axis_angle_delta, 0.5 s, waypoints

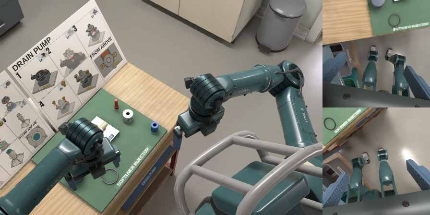R 333 -114 346, 0 0 -100, 0 -100 0, 110. L 383 163 322, 0 0 -100, 0 -100 0, 110. Base. Camera 18 249 1208, 43 -32 -84, -54 -84 5

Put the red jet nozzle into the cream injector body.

base: 0.8 -0.4 3.0
